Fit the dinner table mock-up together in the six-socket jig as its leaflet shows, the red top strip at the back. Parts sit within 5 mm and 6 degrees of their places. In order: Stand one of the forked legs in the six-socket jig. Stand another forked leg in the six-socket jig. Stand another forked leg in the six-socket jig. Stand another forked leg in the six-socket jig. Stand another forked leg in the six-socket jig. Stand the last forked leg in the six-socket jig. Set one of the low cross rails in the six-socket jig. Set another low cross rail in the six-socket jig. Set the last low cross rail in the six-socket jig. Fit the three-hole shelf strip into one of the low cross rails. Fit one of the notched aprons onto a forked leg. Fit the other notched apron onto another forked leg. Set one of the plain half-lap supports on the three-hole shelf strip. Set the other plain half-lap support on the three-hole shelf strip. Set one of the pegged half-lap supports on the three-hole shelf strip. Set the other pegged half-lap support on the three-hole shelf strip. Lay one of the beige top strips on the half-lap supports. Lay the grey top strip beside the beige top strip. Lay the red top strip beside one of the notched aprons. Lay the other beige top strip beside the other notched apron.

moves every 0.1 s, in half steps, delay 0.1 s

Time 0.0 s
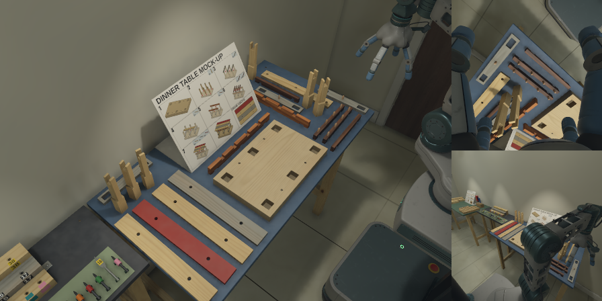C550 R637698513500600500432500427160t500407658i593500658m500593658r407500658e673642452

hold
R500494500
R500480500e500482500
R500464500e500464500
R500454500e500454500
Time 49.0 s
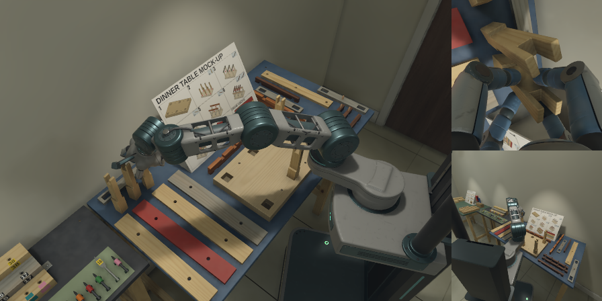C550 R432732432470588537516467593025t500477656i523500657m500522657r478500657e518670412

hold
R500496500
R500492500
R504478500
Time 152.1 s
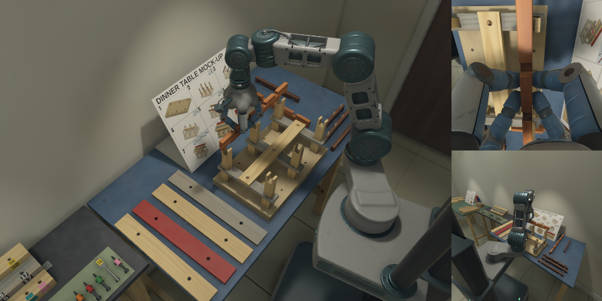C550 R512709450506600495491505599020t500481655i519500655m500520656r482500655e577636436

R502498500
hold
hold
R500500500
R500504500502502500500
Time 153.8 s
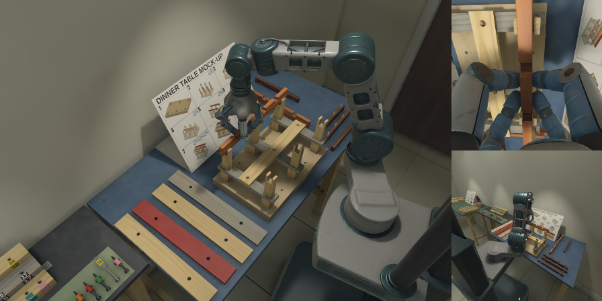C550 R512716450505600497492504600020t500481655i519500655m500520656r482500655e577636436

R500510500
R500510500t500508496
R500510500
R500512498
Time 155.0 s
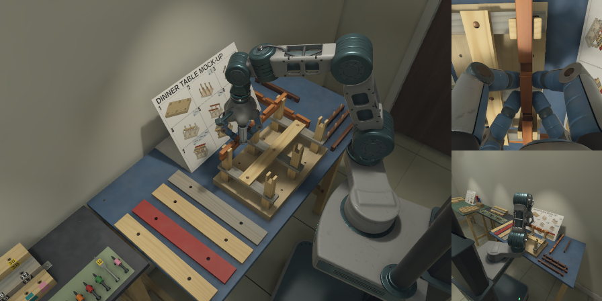C550 R512721450505600497492503600020t500481655i519500655m500520655r482500655e576637436

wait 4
Rt500506497i487500493m500486492r513500493
Rt500502499i495500498m500495498r505500498
Rt500499500i501500500m500501500r499500500
Rt500497500i503500500m500503500r497500500
Rt500496500i504500500m500504500r496500500
hold
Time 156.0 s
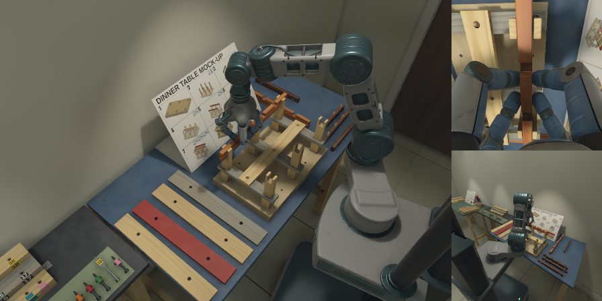C550 R512721450505600497492504600025t500478655i522500656m500523655r479500656e576637436

Rt500498500i502500500
Ri503500500m500501500r497500500
R500494500t500497501i504500501m500503501r495500501
R504470504500498500500t500496501i504500501m500504501r495500501
R508444508500496500500t500496502i504500502m500504502
R517432519500490500500i503500501r497500501
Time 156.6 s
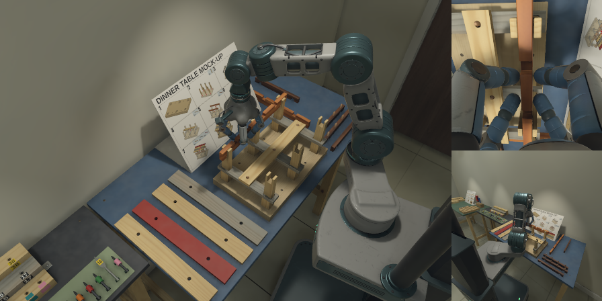C550 R512717450505600497491503600035t500473656i527500656m500527656r473500656e578636436

R528436530500484500500t500498501m500502501
R548454541500476500500
R567476546498468500500
R579490545498464500500
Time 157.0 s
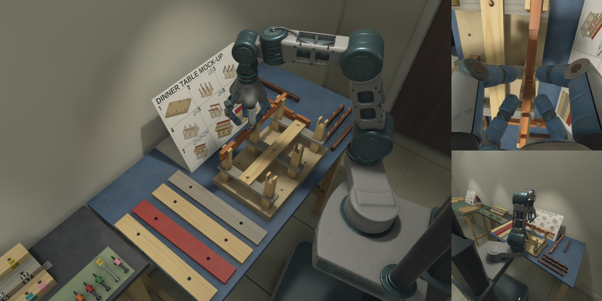C550 R520706457505600498477503597040t500470657i530500657m500529657r471500657e587634436

R586498541500462500500
R588502535500462500500
R588508533500462502500
R588514533500462502500
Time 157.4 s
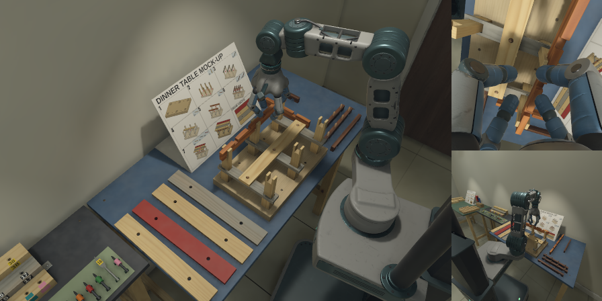C550 R536705465505600498455504589040t500470657i530500657m500530657r471500657e597632435

R590520533500462500500
R588524537500464500500
R584526543500464500500
R577524553500462500500
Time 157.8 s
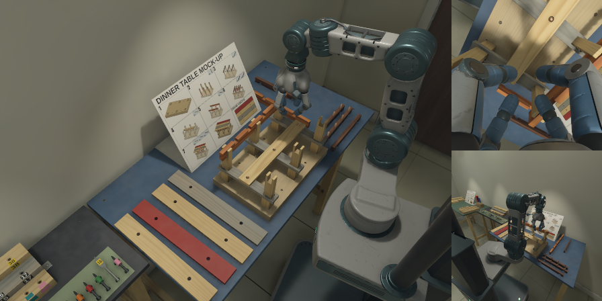C550 R554709472504600499432503573040t500470657i530500657m500530657r471500657e610631432

R569524560500462500500
R552526573500462502500
R533528582500462502500
R511532589502462500500
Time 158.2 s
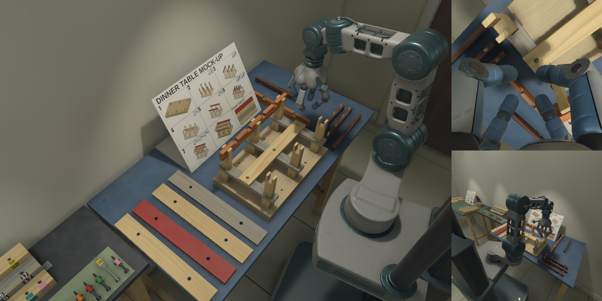C550 R570715487502600499413502549040t500470657i530500657m500530657r471500657e613632436

R491540592502462500500e464530568
R473556587502464502500
R465570578502466502500
R458576572502468502500
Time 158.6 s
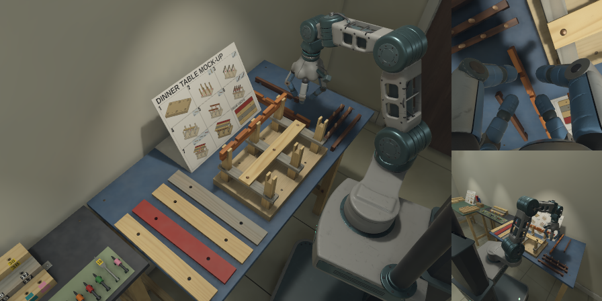C550 R568725505501600500403502524040t500470657i530500657m500530657r471500657e604639451

R454578569502468502500
R452578565502468502500
R452578559502470502500
R461570544502478502500
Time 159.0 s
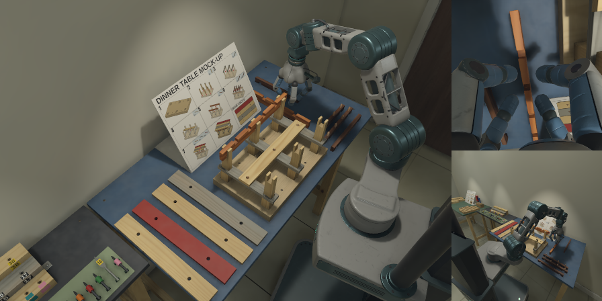C550 R560739518501600499400501504040t500470657i530500657m500530657r471500657e596647462

R474556527502486500500
R485530511
hold
R498500500
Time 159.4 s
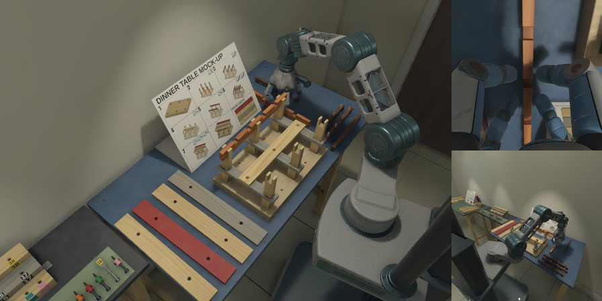C550 R555751524501600499400501492040t500470657i530500657m500530657r471500657e590655470

hold
hold
R498516498502500502500t500502499i497500499m500497499r503500499
R498532498t500505498i492500497m500492497r507500497
